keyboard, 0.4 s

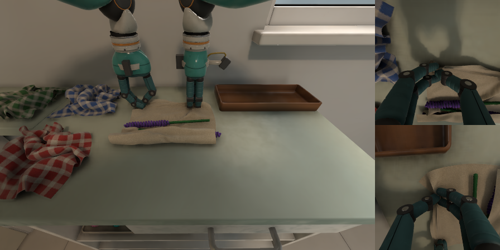R 18 231 356, 0 100 1, -1 1 -100, 0, tips 0 -4 142, 12 6 145, -12 7 145. L -137 234 358, 0 100 0, 100 0 4, 0, tips 0 3 143, 12 -6 145, -12 1 143. Base. Head 0 42. Camera 1049, 0 67 74, 100 0 0

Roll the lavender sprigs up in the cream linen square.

R> f3 w1 L> d1 w2
